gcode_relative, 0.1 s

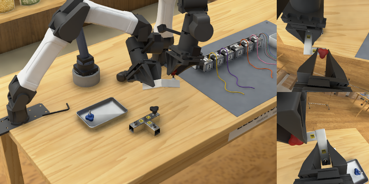R 324 62 144, 84 -30 -45, -14 -92 35, 25. L 331 122 170, 10 -29 -95, 20 94 -27, 29. Camera 1216 -700 986, -63 49 -60, 60 80 2

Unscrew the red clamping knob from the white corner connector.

T1 G91 G1 X0.0 Y0.0 Z0.0 A0.2 B-0.1 C-0.1 S14.6
T2 G91 G1 X0.0 Y-0.4 Z0.3 A-4.2 B2.7 C5.9 S25.7
